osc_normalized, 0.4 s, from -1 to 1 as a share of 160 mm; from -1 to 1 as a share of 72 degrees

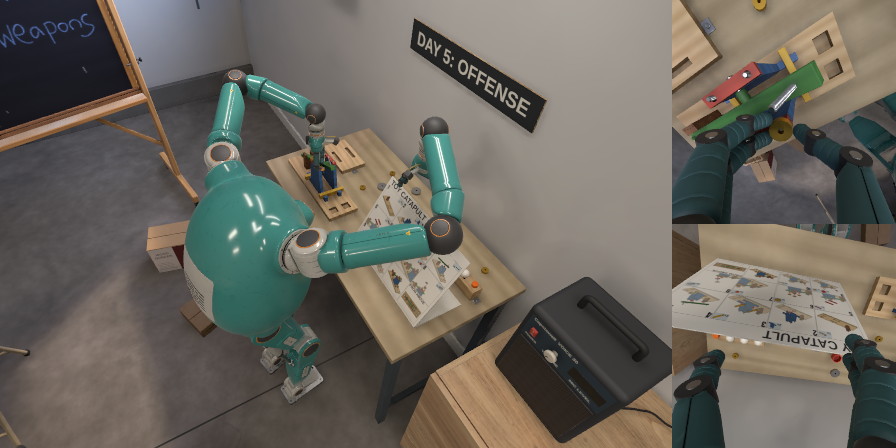R 453 -239 339, 0 0 -100, 0 100 0, 126, tips 0 -75 146, 12 74 147, -12 74 147. L 414 230 177, 2 3 -100, -71 -71 -3, 22, tips 0 19 145, 12 -20 146, -12 -20 146. Base. Camera -309 -760 1204, 42 51 -75, 77 -64 -1

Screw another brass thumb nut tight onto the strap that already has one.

[0.000, 0.000, 0.000, 0.000, 0.000, 0.000, -1.00, 0.000, 0.000, 0.000, 0.000, 0.000, 0.000, 0.000, 0.000, 0.000, 0.010, -0.002, 0.002, 0.000, 0.001, 0.522, 0.65, 0.000, 0.000, 0.000, 0.000, 0.000, 0.000, 0.000, 0.000, 0.000, 0.000, 0.000, 0.000]
